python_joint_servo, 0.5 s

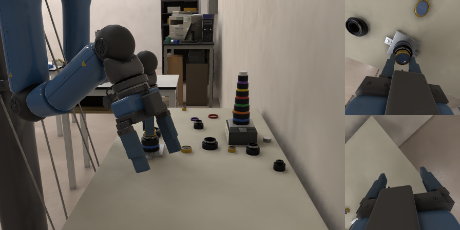R joints 30 -8 132 0 -100 0, 395 -399 207, 36 -21 -91, -50 -87 0, 94. L joints -29 -15 120 0 -104 47, 306 92 84, 0 0 -100, 31 -95 0, 40. Torso joints 760. Base. Camera 468 -1015 480, -7 95 -30, 100 7 -1
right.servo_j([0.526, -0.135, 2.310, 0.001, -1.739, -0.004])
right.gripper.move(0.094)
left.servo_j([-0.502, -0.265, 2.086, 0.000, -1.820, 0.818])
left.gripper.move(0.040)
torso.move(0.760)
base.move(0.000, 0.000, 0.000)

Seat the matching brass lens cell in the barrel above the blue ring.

left.servo_j([-0.503, -0.269, 2.070, 0.001, -1.798, 0.820])
left.gripper.move(0.055)
